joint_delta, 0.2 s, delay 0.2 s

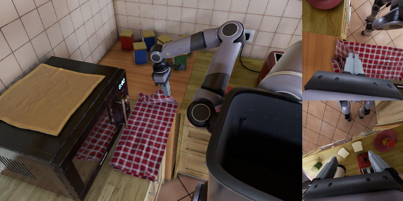R joints 154 20 -121 83 -32 98 -130, 374 -124 401, 0 0 -100, 0 100 0, 94. L joints 127 -6 102 121 -121 -79 -8, 247 458 164, 3 -22 -98, -99 -11 -1, 4. Torso joints 420. Camera -461 181 844, 64 33 -69, 44 -90 -2

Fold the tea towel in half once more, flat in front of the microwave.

R500501499504499497501500 L556605422596412539334498 T502
